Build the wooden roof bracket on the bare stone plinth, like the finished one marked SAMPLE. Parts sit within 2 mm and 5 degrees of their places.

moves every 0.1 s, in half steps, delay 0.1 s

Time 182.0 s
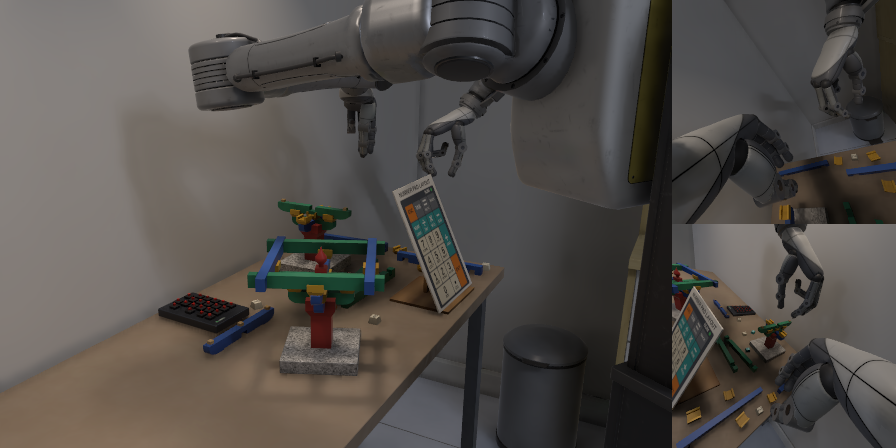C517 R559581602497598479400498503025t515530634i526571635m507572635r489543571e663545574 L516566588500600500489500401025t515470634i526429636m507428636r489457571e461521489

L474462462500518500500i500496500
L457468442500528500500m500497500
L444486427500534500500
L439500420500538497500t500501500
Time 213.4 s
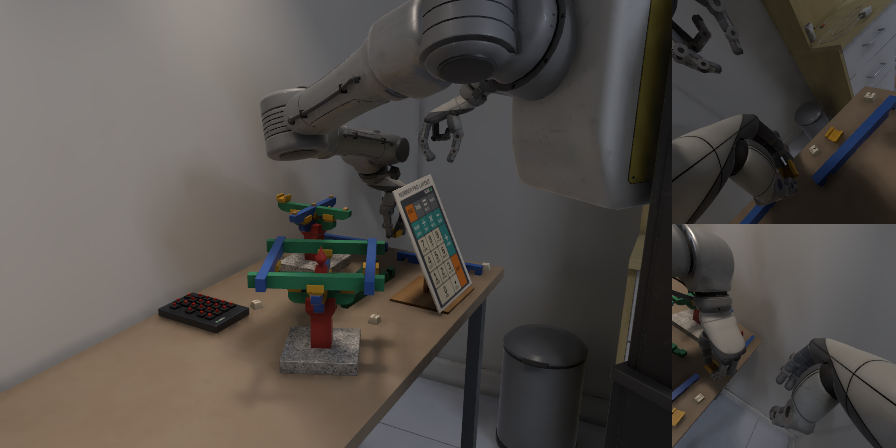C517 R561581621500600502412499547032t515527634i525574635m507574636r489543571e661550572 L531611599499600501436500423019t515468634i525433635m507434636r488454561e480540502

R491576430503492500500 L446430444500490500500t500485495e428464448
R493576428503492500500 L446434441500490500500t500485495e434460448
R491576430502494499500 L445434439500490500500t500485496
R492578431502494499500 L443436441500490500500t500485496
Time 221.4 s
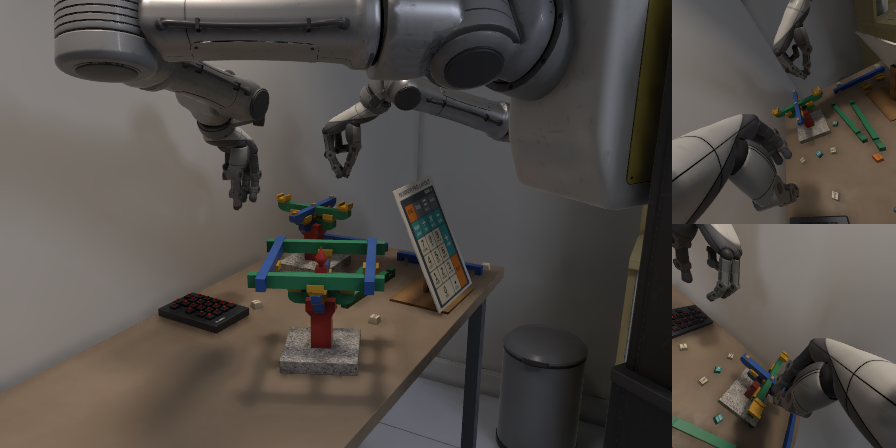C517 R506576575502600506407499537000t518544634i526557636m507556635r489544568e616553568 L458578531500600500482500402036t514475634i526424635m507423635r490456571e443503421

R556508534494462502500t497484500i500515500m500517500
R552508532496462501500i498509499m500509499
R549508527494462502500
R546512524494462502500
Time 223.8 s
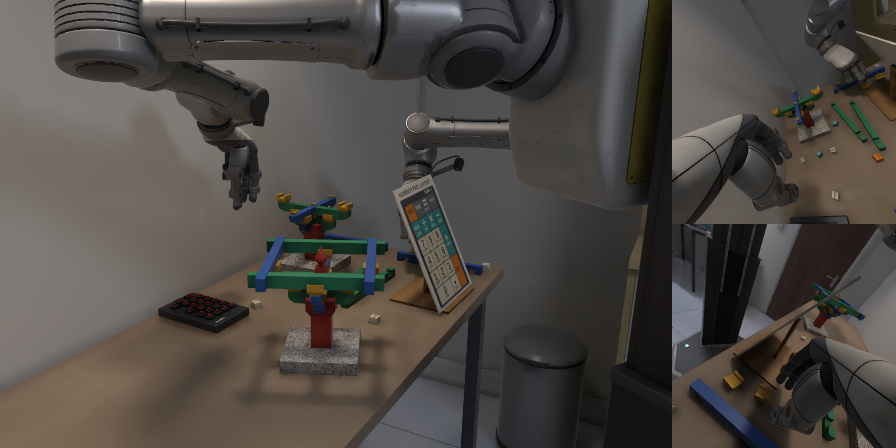C517 R548619574512599491467496406032t515527634i525575635m507575635r489544572e626554570 L458578531500600500482500402036t514475634i526424635m507423635r490456571e443503421

hold
R503498500
hold
hold
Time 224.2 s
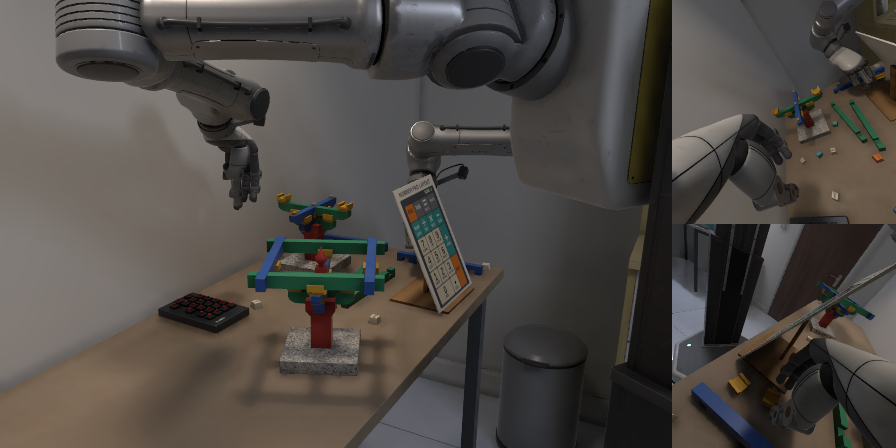C517 R550621571512599491467496406032t515527634i525575635m507575635r489544572e627556569 L459578531500600500482500402036t514475634i526424635m507423635r490456571e443503421

hold
hold
R504498499
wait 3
R506510498
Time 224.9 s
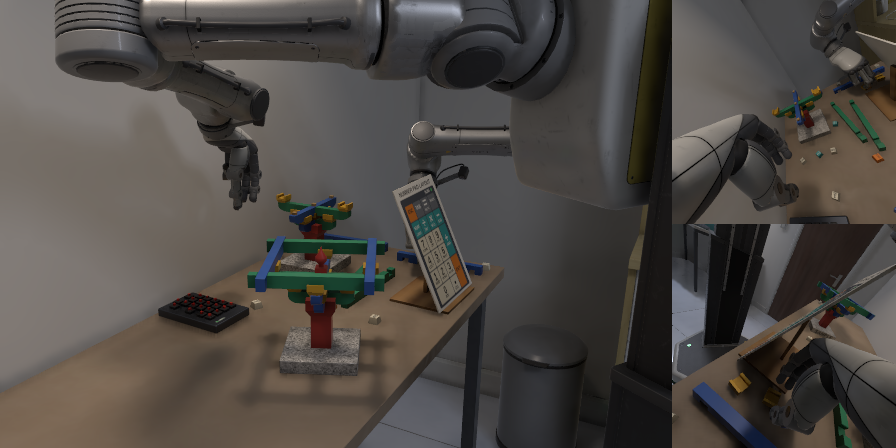C517 R550621571512599491467496406032t515527634i525575635m507575635r489544572e628556569 L458578531500600500482500402036t514475634i526424635m507423635r490456571e443503421

R509522495500498500500
R511524494
R509518495
R505510496
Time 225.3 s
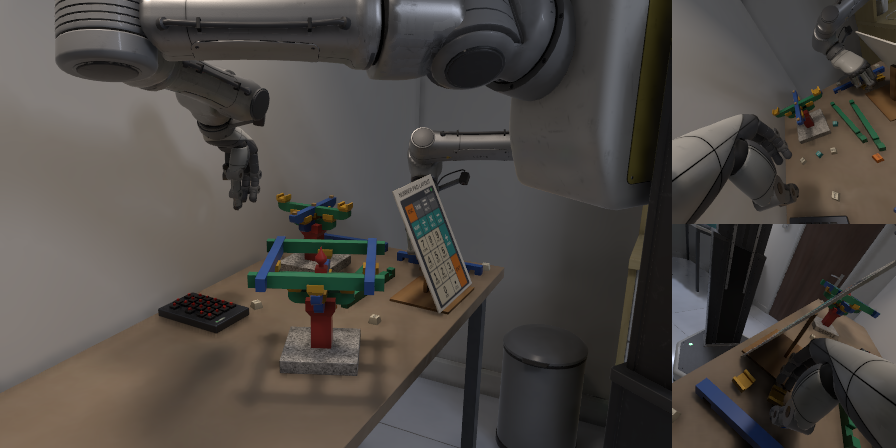C517 R551625571512599491468496405032t515527634i525575635m507575635r489544572e628558568 L458578531500600500482500402036t514475634i526424635m507423635r490456571e443503421

R503502497
hold
hold
Rt500502500i500498500m500499500
Rt501505500i500495500m500496500
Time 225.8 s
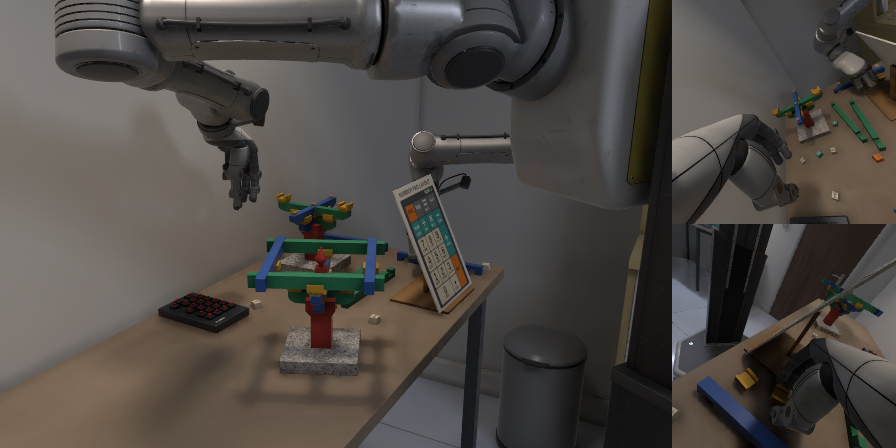C517 R552627570512599491468496405032t515527634i525574635m507575635r489544572e628558568 L458578531500600500482500402036t514475634i526424635m507423635r490456571e443503421

Rt501505500
Rt501504500i500495500m500495500
Rt501504500i500495500m500495500
Rt500499500i500495500m500495500
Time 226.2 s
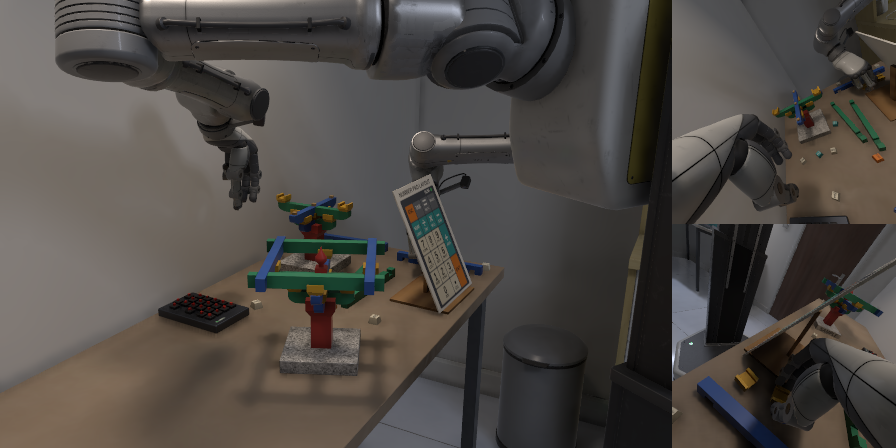C517 R552627570512599491468496405023t515531634i525569636m507570635r489544572e628558568 L458578531500600500482500402036t514475634i526424635m507423635r490456571e443503421

Rt500502499i500499499m500499499
Rt501509498i500498499m500498499r500500498
Rt502516496i499496498m499497498r500500497
Rt501515496i499494498m499495498r500500497
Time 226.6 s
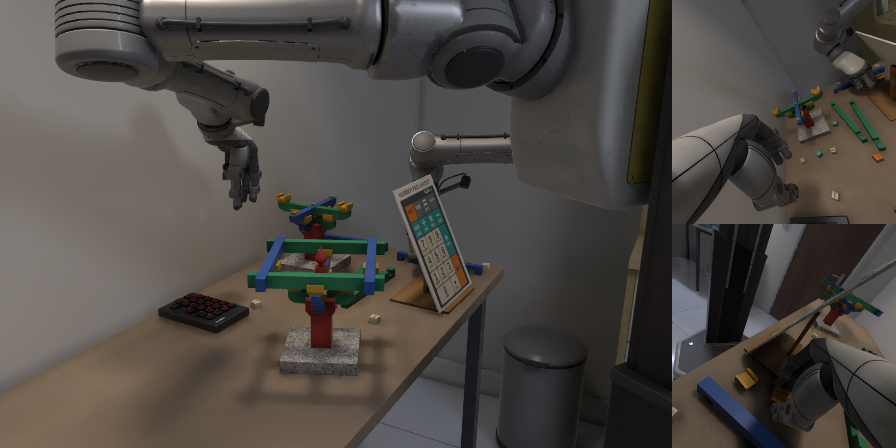C517 R552627571512599492468496405021t515532634i526568635m507569635r489544571e628558568 L458578531500600500482500402036t514475634i526424635m507423635r490456571e443503421

Rt501514496i499492498m499493497r500500497
Rt501513496r500500497
Rt501513497m500493498r500500497
Rt501513496r500500497
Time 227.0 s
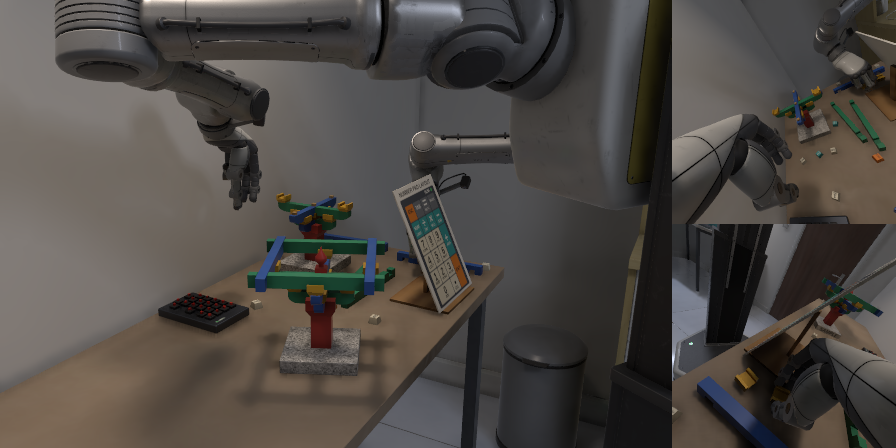C517 R552627570512599491468496405020t516533634i526568635m506569635r489544567e628558568 L459578531500600500482500402036t514475634i526424635m507423635r490456571e443503421

Rt501513496r500501497
Rt501514496i499493498r500501497
Rt501514496r500501497
R500494500t501514496 L503494497
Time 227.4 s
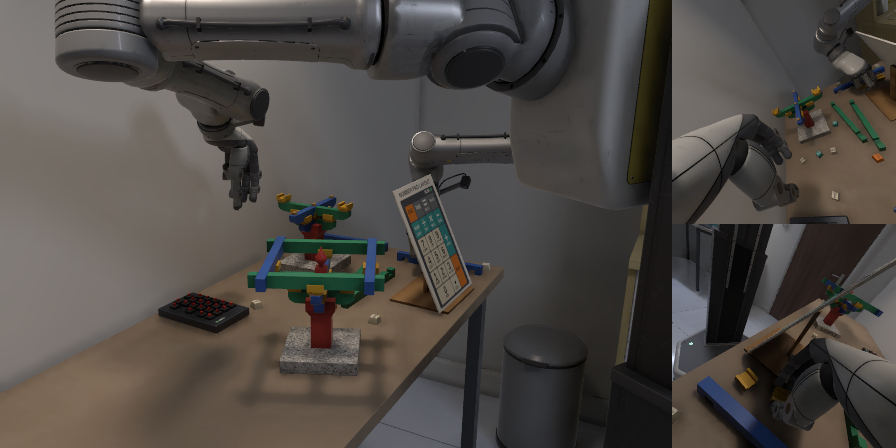C517 R552627570512599491468496405020t516533634i526568635m507569635r489545563e628558568 L458578531500600500482500402036t514475634i526424635m507423635r490456571e443503421

R495476504t501514496r500501498 L503476497
R486456511t501514496 L503458500
R470440527t501514496r500502499 L504460499
R452430542t501514496e433446516 L502474499
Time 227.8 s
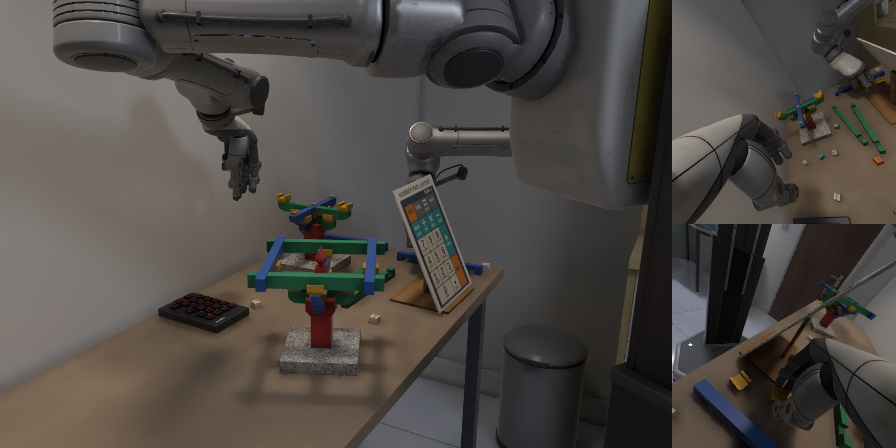C517 R548619574512599492468496405020t516533634i526568635m507569635r489546560e624554570 L459572531500600501482500402036t514475634i526424635m507423635r490456571e443500420

R443426550t501514496 L502488499
R446426547t501514496
R469426528t501514496
R494422508t501514496 L504496499
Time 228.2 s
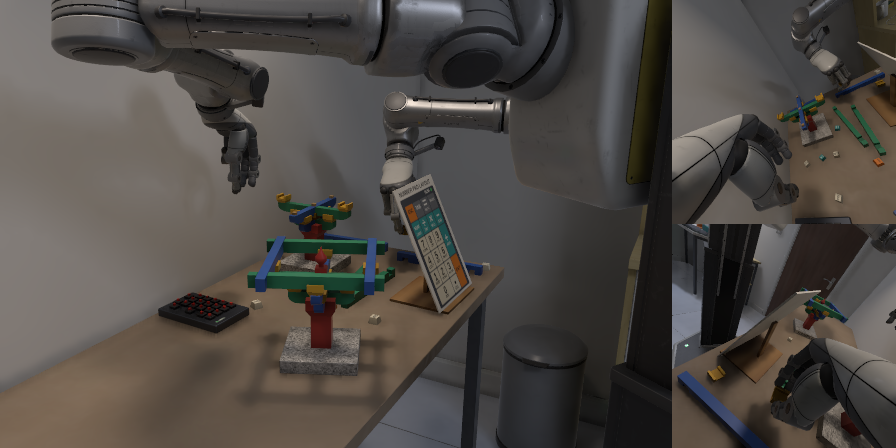C517 R537603583512599491468495405020t516533634i526568635m507569635r489547560e611542572 L458571531500600500482500402036t514475634i526424635m507423635r490456571e443499420

R504408499t500514496
R506398498t500514496
R504394499t500514496e504450520
R502400499t500514496e498448517
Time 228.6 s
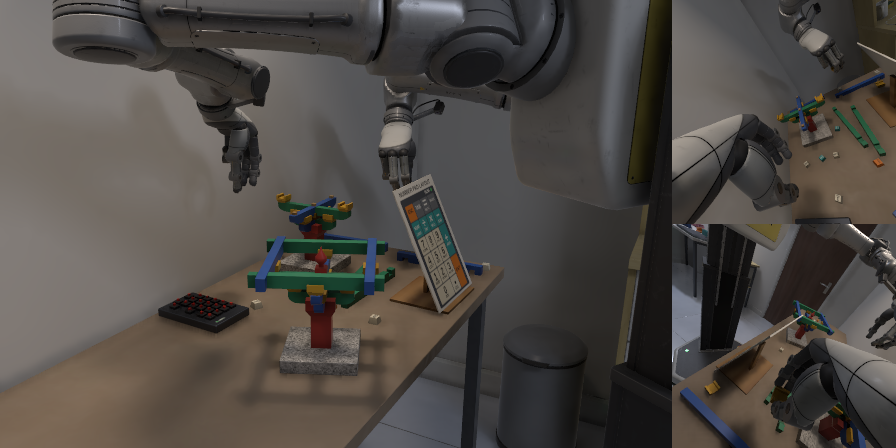C517 R537582583512599492468496405020t516533634i526568635m507569635r489547560e615534577 L459570531500600500482500402036t514475634i526424635m507423635r490456571e443499420

R502420499t500514496e495458512
R503446497t500514496
R504470499t500514496
Rt500514496
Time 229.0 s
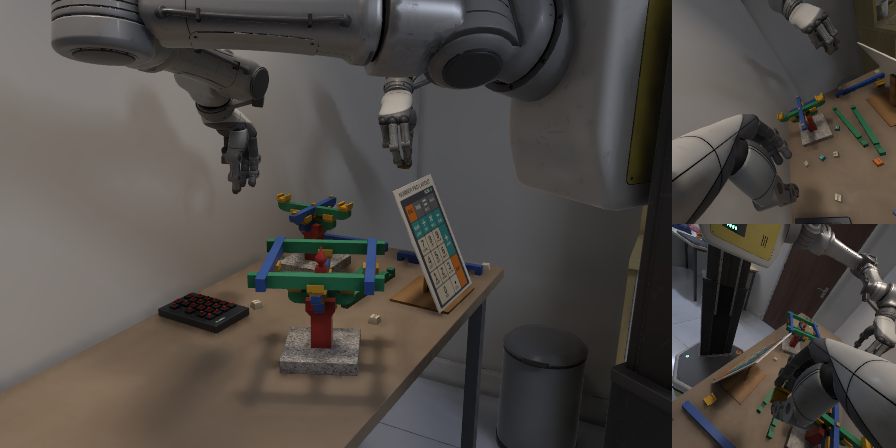C517 R537570583512599492468496405020t516533634i526568635m507569635r489547560e615528579 L458571531500600500482500402036t514475634i526424635m507423635r490456571e443499420

Rt500513496
Rt500513496
Rt500514496
Rt500514496
Rt500514496
R503500497t500513496 L503496497
Rt500513496
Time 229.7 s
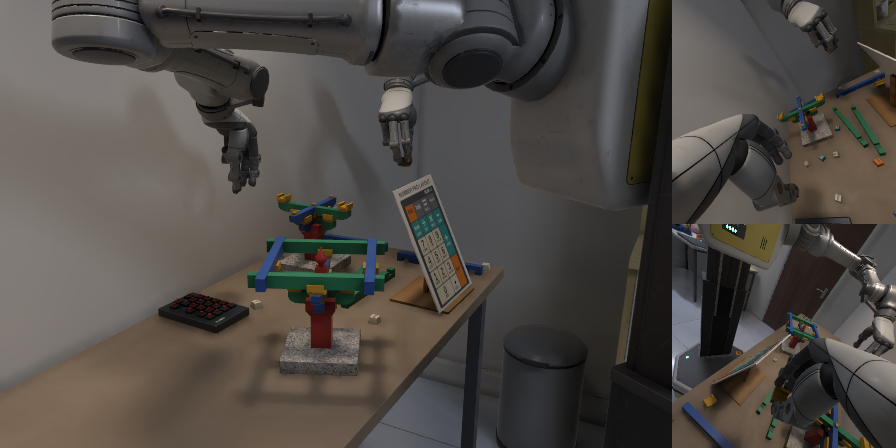C517 R537570583512599491468496405020t516533634i526568635m507569635r489547560e615527579 L458570530500600500482500402036t514475634i526424635m507423635r490456571e443499420

Rt500514496
Rt500514496 L504498499
Rt500513496
Rt500513496 B500500505
Rt500513496 B500500518
Rt500513497 B500500536
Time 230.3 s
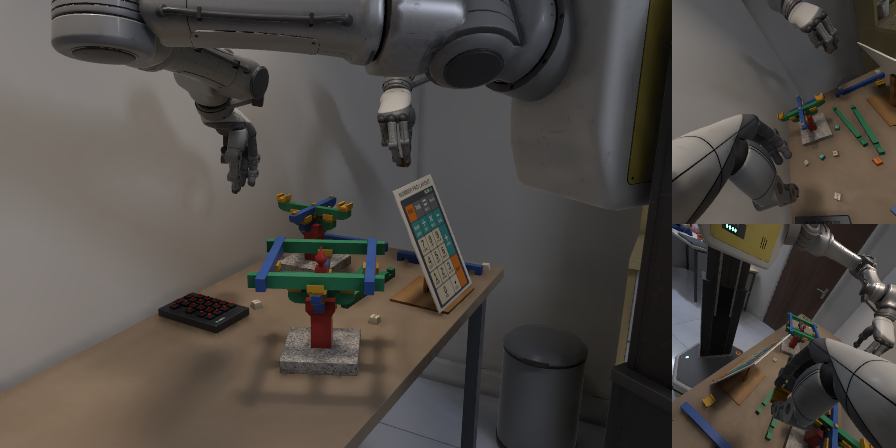C517 R535570582512599492469496405020t516533634i526568635m507568635r489547560e614528579 L458570529500600500483500401036t514475634i526424635m507423635r490456571e443499419

Rt500513497 B500500551
Rt500513497 B500500558
Rt500514496 B500500558
Rt500514496 B500500549
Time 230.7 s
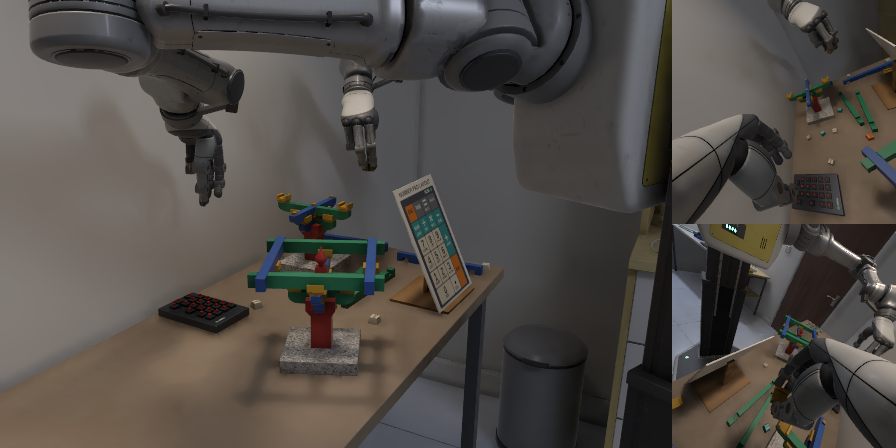C517 R514570570513599494484496401020t516532634i526568635m507568635r489547560e596528579 L446570506500600500498500400036t514475634i526424635m507423635r490456571e448499398

Rt500514496 B500500534
Rt500514496 B500500516
Rt500514496
Rt500514496
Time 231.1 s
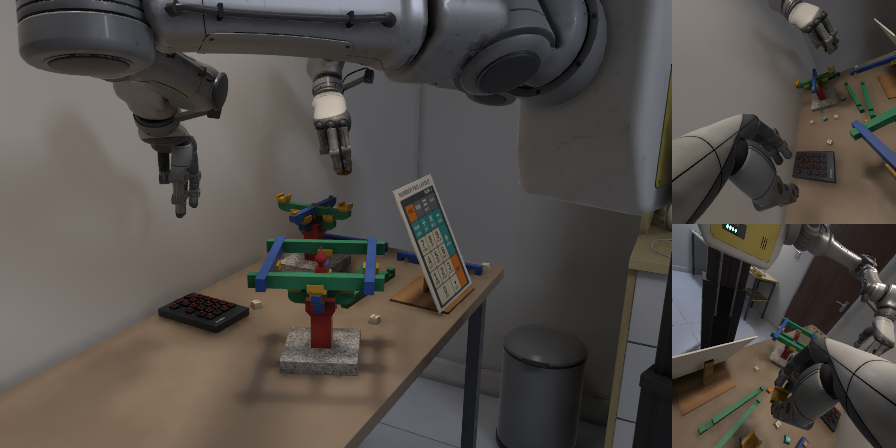C517 R504570563514599495492496400020t516532634i526568635m507568635r489547560e581528578 L441570493500600501507501400036t514475634i526424635m507423635r490456571e454499382

Rt500514496
Rt500514496
Rt500514496
Rt500514496
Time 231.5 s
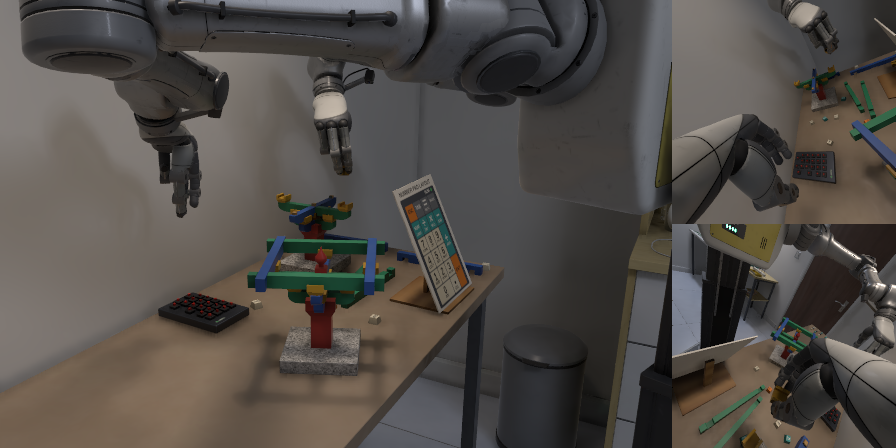C517 R504570563514599495492496400020t516532634i526568635m507568635r489547560e581528578 L441570493500600500507500400036t514475634i526424635m507423635r490456571e454499382

Rt500514496
Rt500514496
Rt500514496
R502496499t500514496
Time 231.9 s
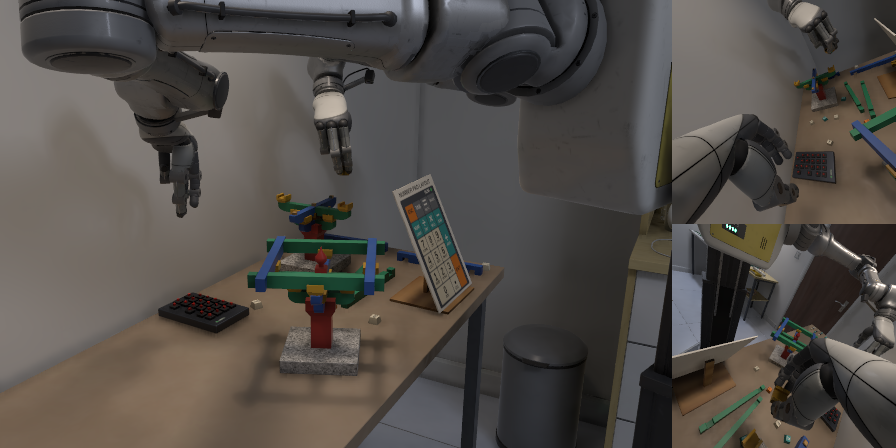C517 R504570563514599495492496400020t516532634i526568635m507568635r489547560e581528578 L441570493500600500507500400036t514475634i526424635m507423635r490456571e454499382

R487488500500506500500t500514496
R470480501500514500500t500514496
R451496504500524500500t500514496
R439522504501530502500t500514496
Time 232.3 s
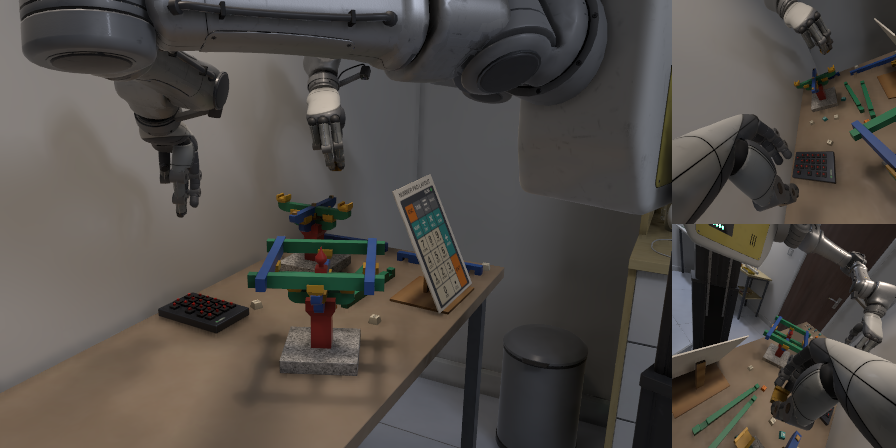C517 R499567563514599494485496401020t516532634i526568635m507568635r489547560e578526577 L441570493500600500507500400036t514475634i526424635m507423635r490456571e454499382

R437540505501534502500t499514496
R440548506501534502500t499514496
R447556505501532502500t499514496
R456562503503530503500t499514496
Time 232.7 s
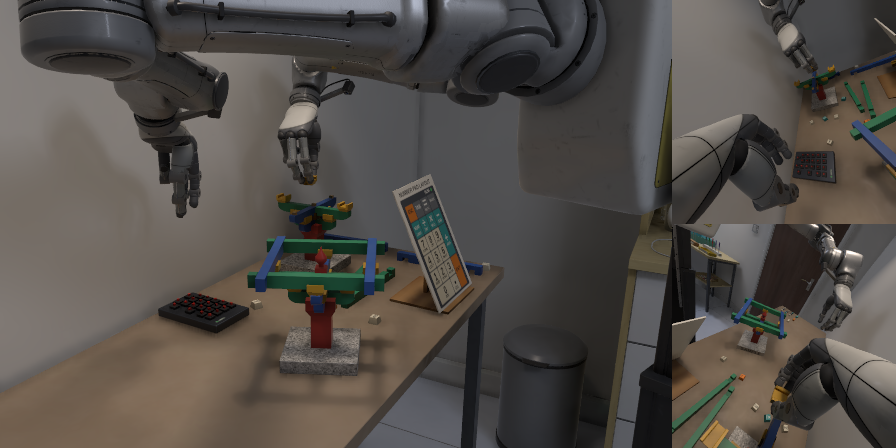C517 R485577564512599490461496408020t516532634i526568635m507568635r489547560e570527571 L441570493500600500507500400036t514475634i526424635m507423635r490456571e454499382

R473558502503522503500t499514496
R490546500500512503500t499514496
R500526500t499514496
R502508499t499514496
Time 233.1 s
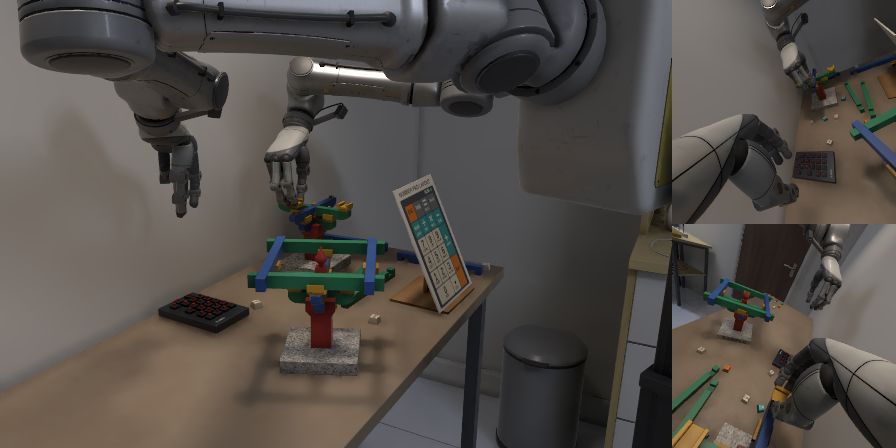C517 R479588565510599489449495414020t516532634i526568635m507568635r489547560e566531565 L441570493500600500507500400036t514475634i526424635m507423635r490456571e454499382

R503500497t499514496
Rt499514496
Rt499514496
Rt499514496
Rt499514496
R506496498t499514496
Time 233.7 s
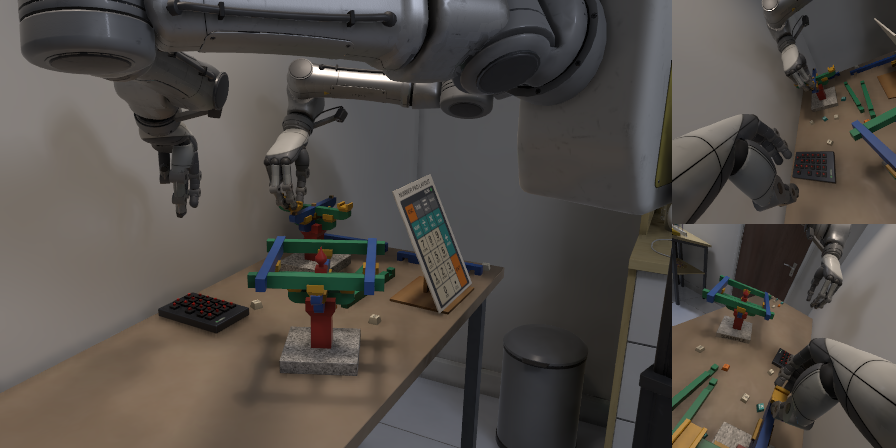C517 R479589565510599489449495414020t516532634i526568635m507568635r489547560e565532565 L441570493500600500507500400036t514475634i526424635m507423635r490456571e454499382

Rt499514496
Rt499514496m500494497
Rt499514496
Rt499514496
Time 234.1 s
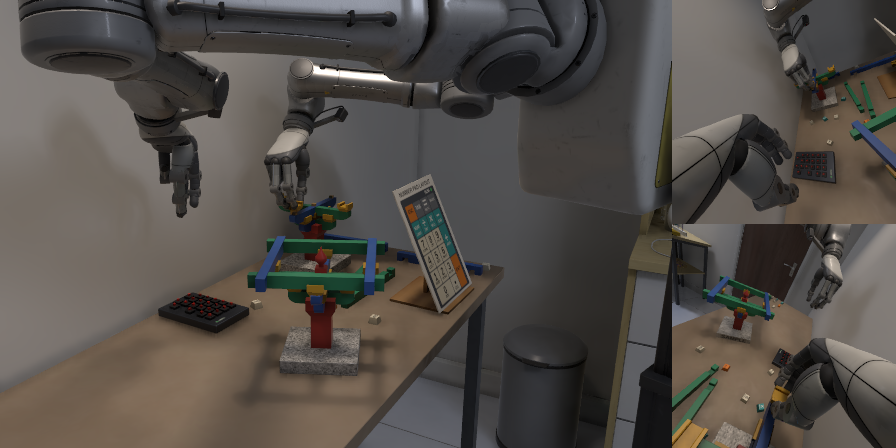C517 R479588565510599489449495414020t516532634i526568635m507568635r489547560e566532565 L441570493500600500507500400036t514475634i526424635m507423635r490456571e454499382

R504498499503500500500t499514496m500494498
R504500499504500499500t499514496
R503504497t499514496
R503506497t499514496
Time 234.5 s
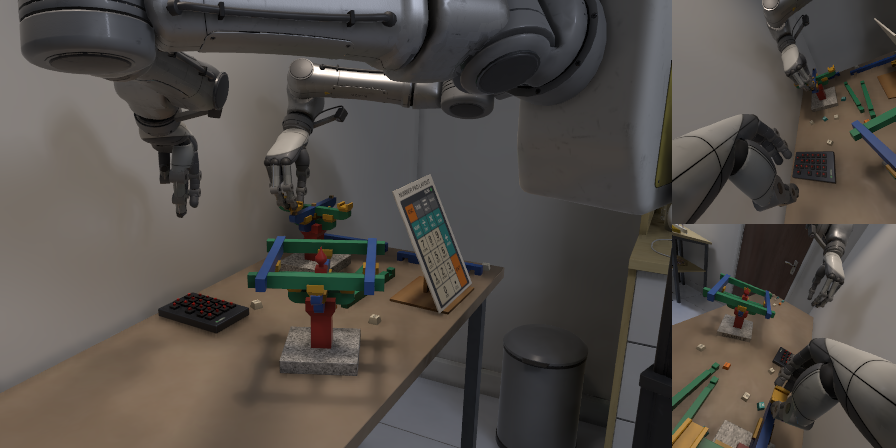C517 R479589565510599491450497414020t516532634i526568635m507569635r489547560e566532565 L441570493500600500507500400036t514475634i526424635m507423635r490456571e454499382

R503506497t499514496
R503504497t499514496
R504504499t499514496
R506502501t499514496
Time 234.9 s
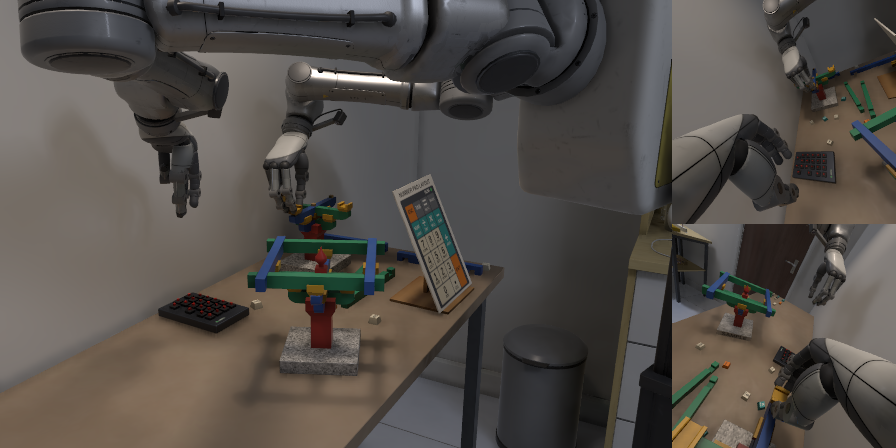C517 R479591565510599491450497414020t516532634i526568635m507569635r489547560e565532564 L441570493500600500507500400036t514475634i526424635m507423635r490456571e454499382

R507500502t499514496
Rt499514496
Rt499514496
Rt499514496
Rt499514496
Rt499508498i499496499m500497499
Rt500501500i500499500m500499500
Rt500499500i500501500m500501500
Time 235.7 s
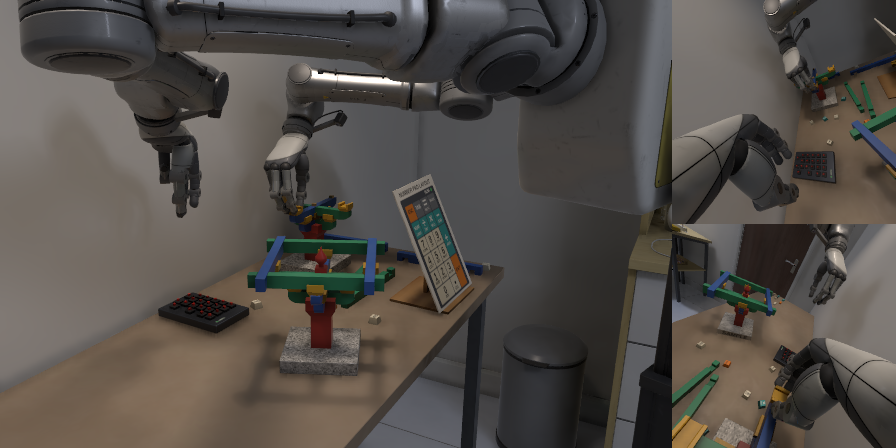C517 R479591565510599491449497414022t515531634i526568636m507569635r489547560e565532564 L441570493500600500507500400036t514475634i526424635m507423635r490456571e454499382

hold
Rt500499500i500501500m500501500
Ri500501500m500501500
Rt499496500i500505500m500505500
Rt499493500i500508500m500508500r500498505
Rt498490500i500511500m500510500r500497507
Rt498490500i500510500m499510500r500497507
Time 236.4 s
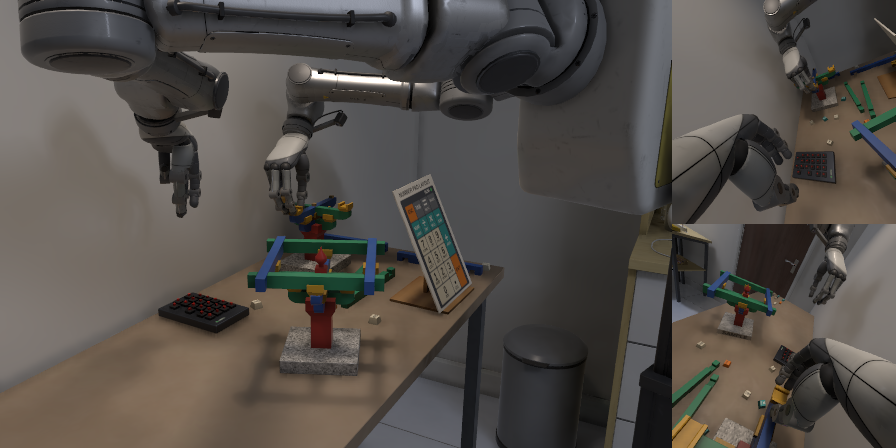C517 R479591565510599491449497414031t515527634i526574636m507575635r489547561e565532564 L441570493500600500507500400036t514475634i526424635m507423635r490456571e454499382

Ri500507500r500499506
hold
Rr500500503
hold
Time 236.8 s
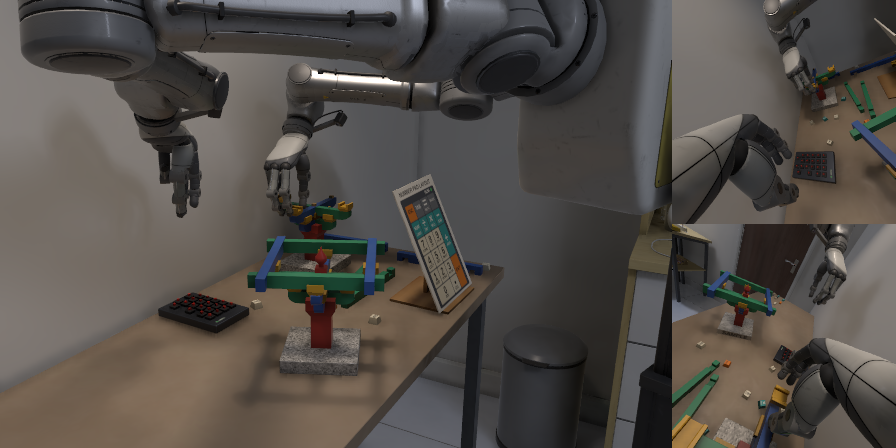C517 R479591565510599491449497414051t513517634i526584636m507584635r489544570e565532564 L441570493500600500507500400036t514475634i526424635m507423635r490456571e454499382

R507484499501502502500
R512458505501504502500e516484523
R528448521500512500500
R554460546500524500500
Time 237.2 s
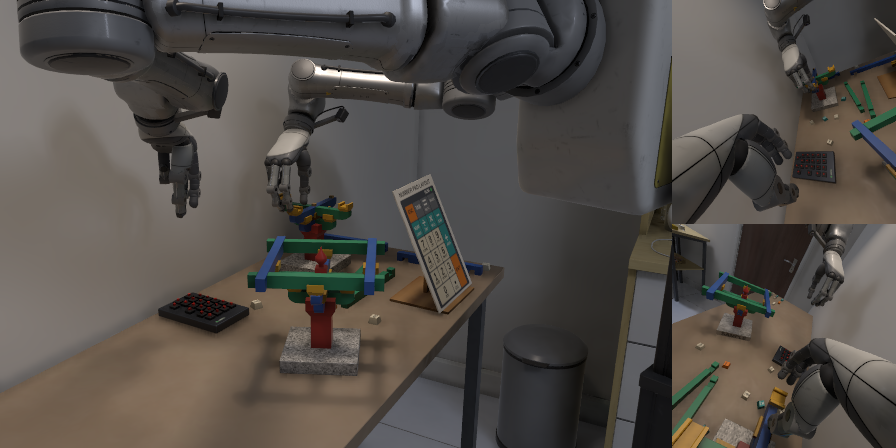C517 R480587566510599491448498414051t513517634i526584636m506585635r489544571e568531567 L441570493500600500507500400036t514475634i526424635m507423635r490456571e454499382

R574482564500534503500
R580500569500536503500
R578510566500536500500
R571512561500538500500
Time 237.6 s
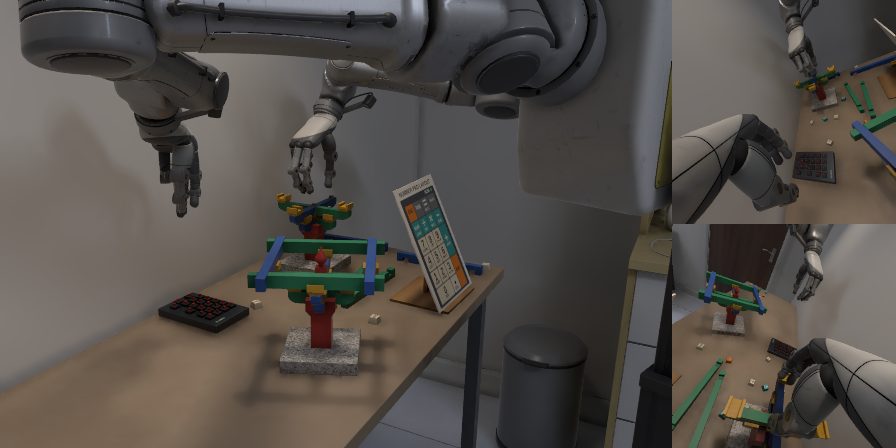C517 R495583579506599490428498430051t513517634i526584636m506585635r489544571e594536582 L442570493500600500507500400036t514475634i526424635m507423635r490456571e454499382

R570512556501536502500
R572512552501536502500e590510521
R574514545501536502500
R579514536501536502500
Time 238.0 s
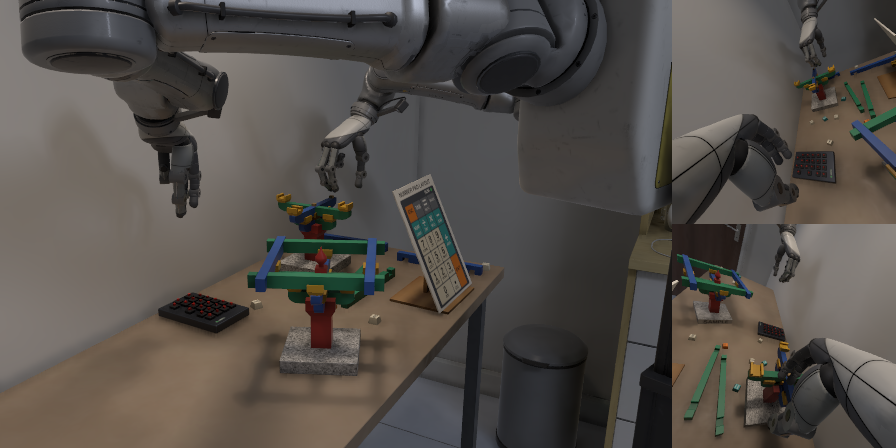C517 R507586590503599490413498450051t513517634i526584636m506585635r489544571e610539586 L441570493500600500507500400036t514475634i526424635m507423635r490456571e454499382

R583514525502536499500
R583516512502536499500
R581516498503536500500
R581516485501536502500
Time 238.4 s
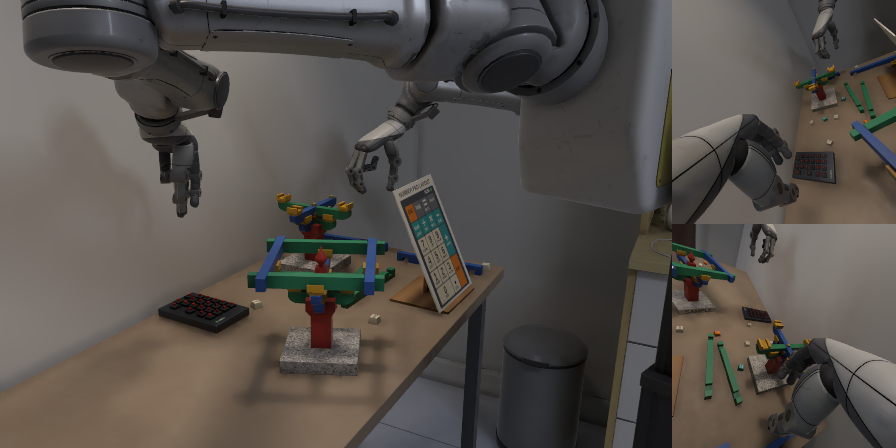C517 R524589596501600490403498475051t513517634i526584636m506585635r489544571e633541587 L441570493500600500507500400036t514475634i526424635m507423635r490456571e454499382

R581514472500536500500
R577514462502536499500
R575514453502536499500
R573514447500536500500
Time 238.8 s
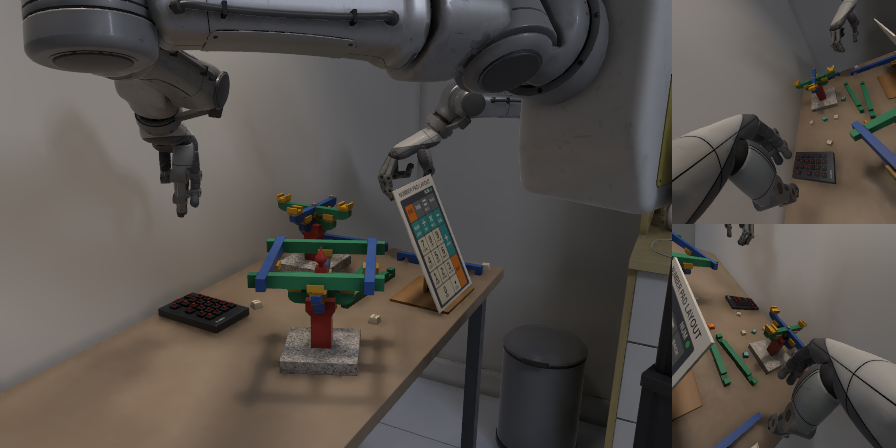C517 R543593590498600493400498506051t513517634i526584636m506585635r489544571e659546580 L441570493500600500507500400036t514475634i526424635m507423635r490456571e454499382

R572518443500536500500
R574522442502536499500
R572536440502536499500
R562554441502536499500
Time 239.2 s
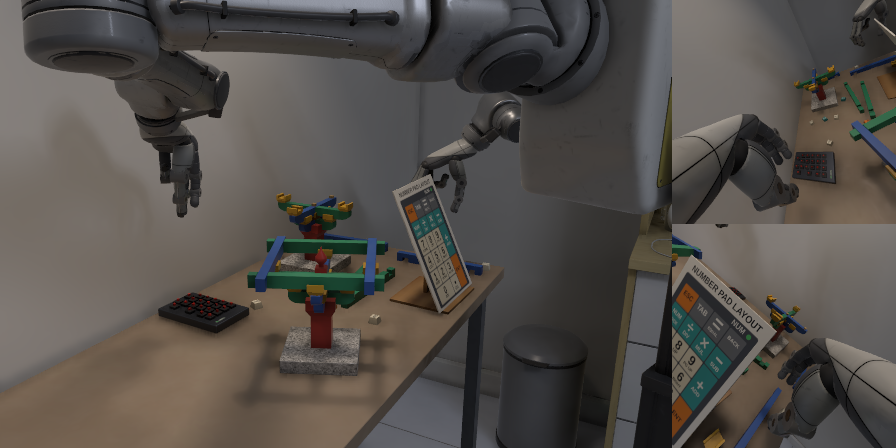C517 R559597578495600495406497533051t513517634i526584636m506585635r489544571e675554568 L441570493500600500507500400036t514475634i526424635m507423635r490456571e454499382

R545572447500530497500
R522590461500518497500
R504590476
R499572486
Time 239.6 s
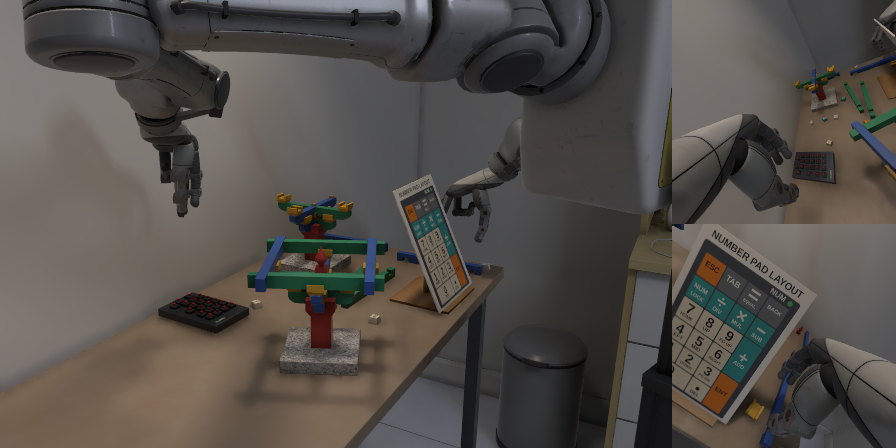C517 R566613568495600496413498550051t513517634i526584636m506585635r489544571e679569553 L442570493500600500507500400036t514475634i526424635m507423635r490456571e454499382

R500546490
R502520493
hold
hold
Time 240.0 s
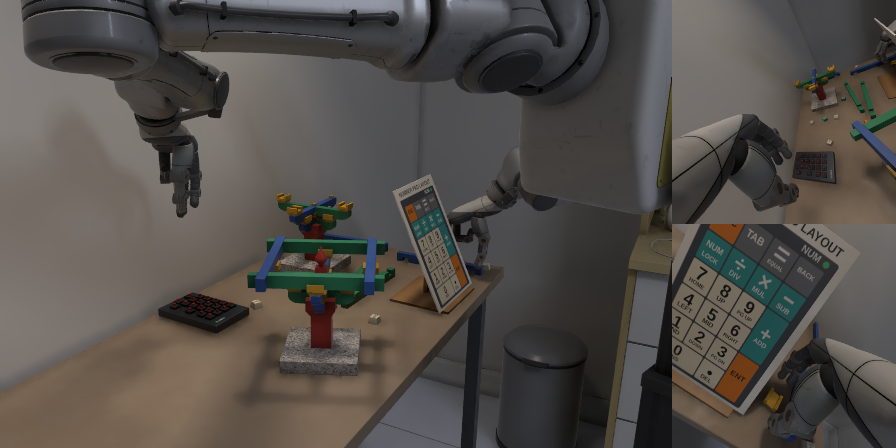C517 R566621567496600496413498549051t513517634i526584636m506585635r489544571e679572550 L441570493500600500507500400036t514475634i526424635m507423635r490456571e454499382

hold
R500500500
Rt500503500i500498500m500499500
R500512500t501506500i500495500m500495500
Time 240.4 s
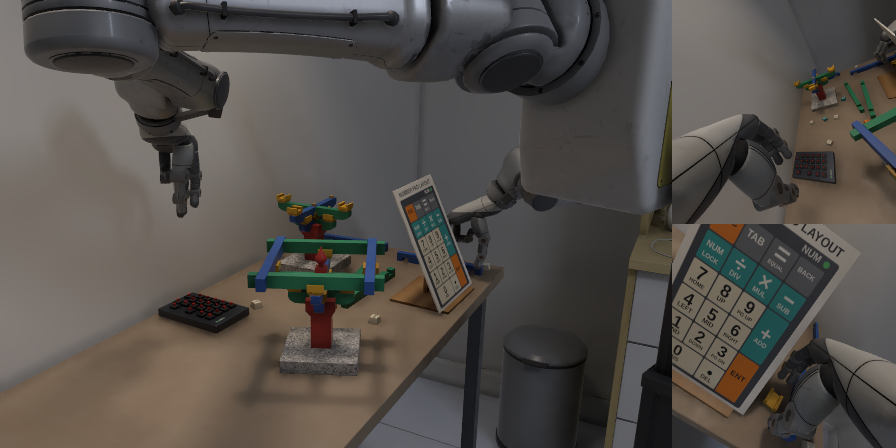C517 R566621567496600496413498549051t513517634i526584636m506585635r489544571e679572550 L441570493500600500507500400036t514475634i526424635m507423635r490456571e454499382

R500524500i500495500
R500528500t501505500i500494500m500495500
R500524500t501505500i500494500m500495500
R502516499t501505500i500494500m500495500
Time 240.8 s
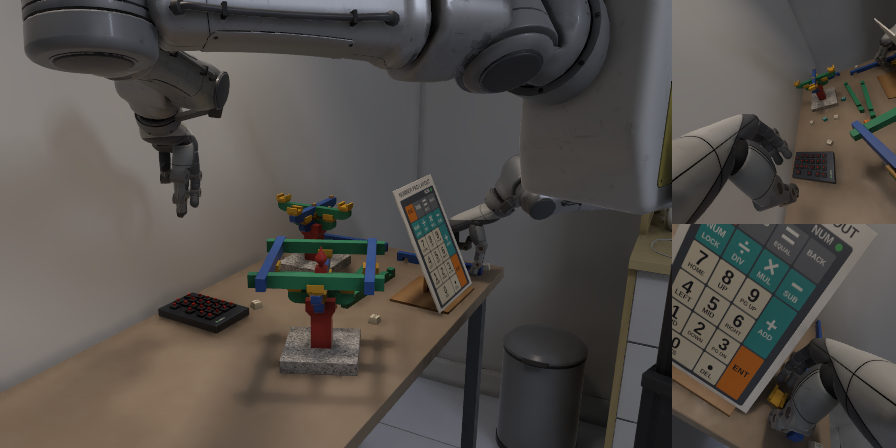C517 R565626567496600496413498549039t514523634i526578636m506579635r489544571e678573549 L441570493500600500507500400036t514475634i526424635m507423635r490456571e454499382

Rt501505500i500494500m500495500
Rt501505500i500494500m500495500
Rt501506500i500494500m500495500
Rt501506500i500494500m500495500
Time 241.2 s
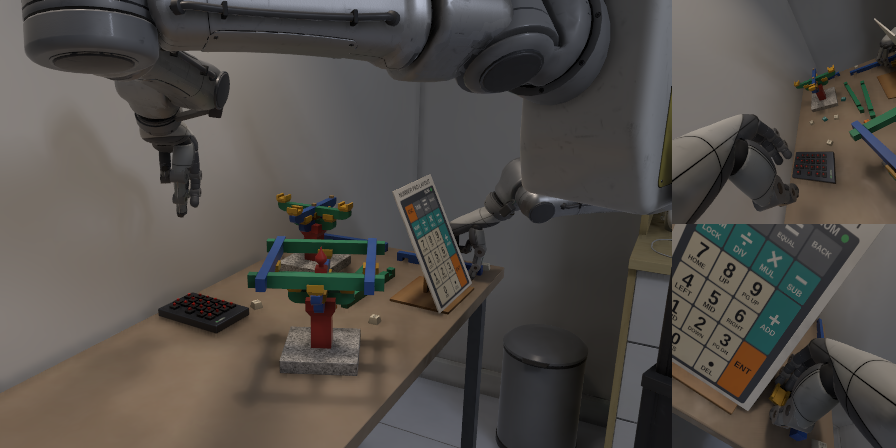C517 R566627567496600496413498549028t515527635i526570636m506573635r489544571e678574548 L441570493500600500507500400036t514475634i526424635m507423635r490456571e454499382

Rt501507500i500494500m500495500
Rt501505500m500495500
Rt501503499i500499499m500495500
Rt501507499i499496499m500499500
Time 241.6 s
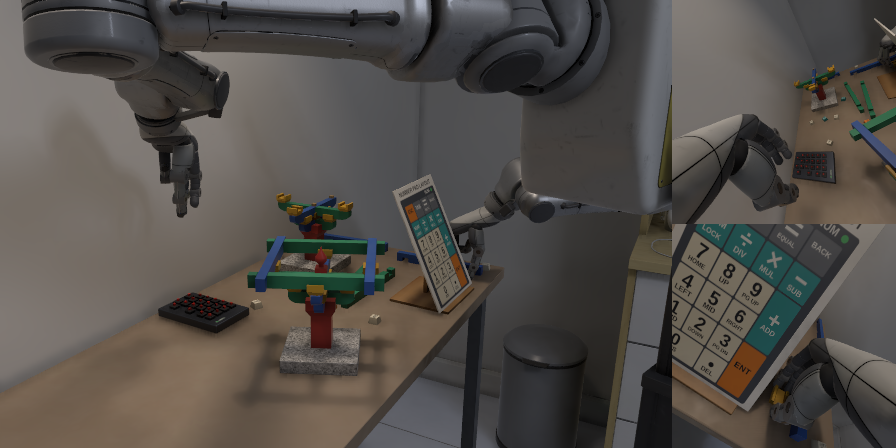C517 R565627567496600496413499549021t515529635i526566636m506567636r489544571e678574548 L441570493500600500507500400036t514475634i526424635m507423635r490456571e454499382

R502500499t502513497i499494498m500498498r500500499
Rt502518495i498491497m500496497r500500497
Rt502520495i498490497m500493497
Rt502518495r500500497
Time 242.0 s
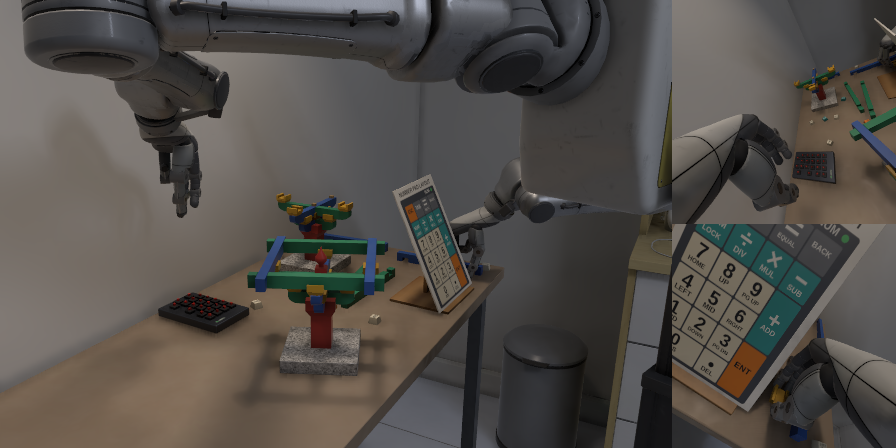C517 R565627567496600496413499549020t515531635i526566636m507567635r489544569e678574548 L441570493500600500507500400036t514475634i526424635m507423635r490456571e454499382

Rt502518495r500500497
Rt502517495r500500497
Rt502517495r500500497
Rt502517495r500501497
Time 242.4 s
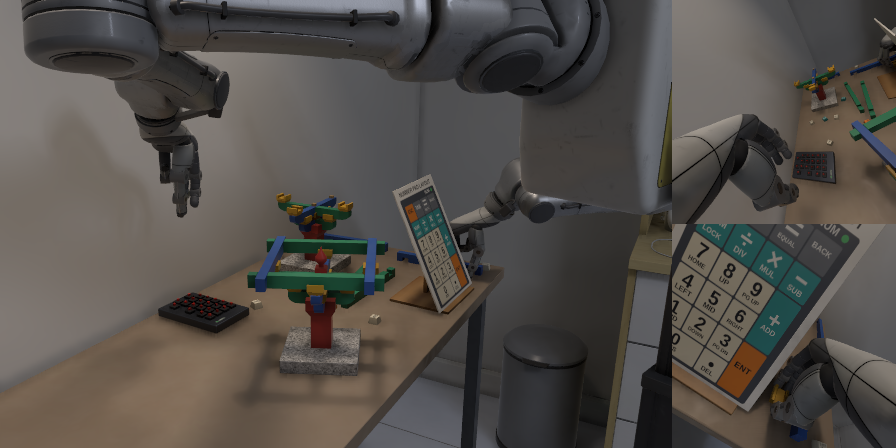C517 R565627567496600496413498549019t515531635i526566636m507567635r489544566e678574548 L441570493500600500507500400036t514475634i526424635m507423635r490456571e454499382

Rt501517495r500501497
R500500500t501517495r500501497
R499502498t501517495
Rt501518495r500501498
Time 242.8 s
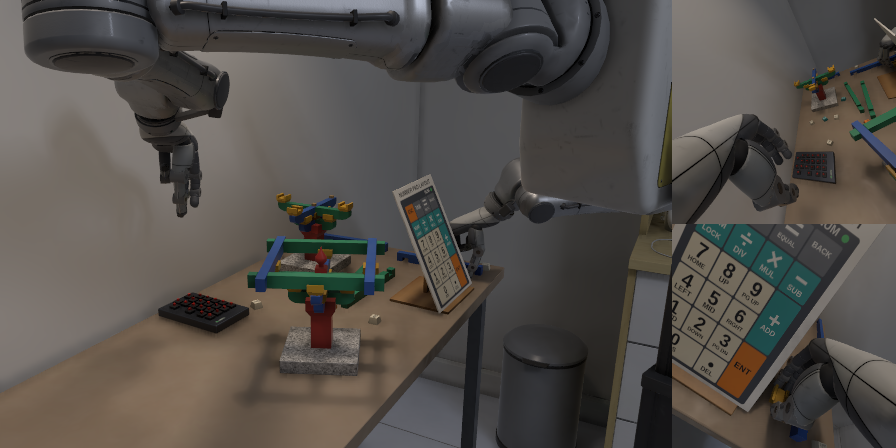C517 R565627567496600496413498549019t515531635i526565636m507567635r489545562e678574548 L441570493500600500507500400036t514475634i526424635m507423635r490456571e454499382

Rt501518495
Rt501518495r500501499
Rt501518495
R502500499t501518495 L509492505500506500500t501496500i500503500m500503500
R502496499t501518495 L525482521500516503500t500498500i499501500m500501500
